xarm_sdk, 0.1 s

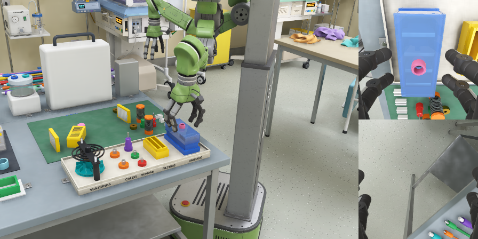R 443 -194 118, 0 0 -100, 1 100 0, 126, tips 18 -74 147, 18 74 147, -18 74 147, -18 -74 147. L 54 503 100, 6 -5 -100, 66 75 0, 64, tips 18 40 147, 18 -40 146, -18 -40 147, -18 40 147. Base. Camera -283 1585 650, 28 -86 -43, -95 -32 3
right.set_servo_cartesian([442.6, -193.9, 117.5, -180.0, -0.2, 179.5])
right.set_gripper_position(850)
right.move_thumb(18.4, -73.8, 146.7)
right.move_index(18.4, 73.6, 146.7)
right.move_middle(-18.4, 73.6, 146.7)
right.move_ring(-18.4, -73.6, 146.7)
left.set_servo_cartesian([53.8, 503.4, 100.1, 179.8, 4.3, 138.5])
left.set_gripper_position(432)
left.move_thumb(18.2, 40.1, 146.7)
left.move_index(18.4, -40.0, 146.0)
left.move_middle(-18.4, -40.3, 146.6)
left.move_ring(-18.4, 40.4, 146.8)
base.move(0.0, 0.0, 0.0)

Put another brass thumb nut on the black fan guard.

right.set_servo_cartesian([442.6, -194.0, 117.4, -180.0, -0.2, 179.5])
left.set_servo_cartesian([57.5, 503.8, 110.6, 179.8, 4.3, 138.5])
left.set_gripper_position(388)
left.move_thumb(18.2, 34.1, 146.7)
left.move_index(18.4, -34.0, 147.0)
left.move_middle(-18.4, -34.3, 146.6)
left.move_ring(-18.4, 34.4, 146.8)
